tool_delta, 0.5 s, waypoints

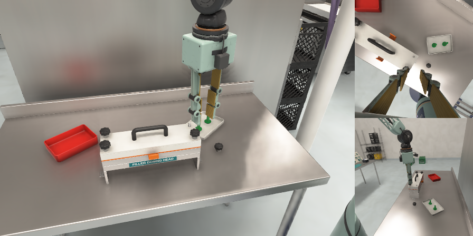R 85 446 668, 0 100 1, 81 -1 59, 45. Base. Camera 1505, 1 57 82, 100 -1 0

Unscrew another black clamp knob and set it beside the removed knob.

R497468507501499541500 B500500500
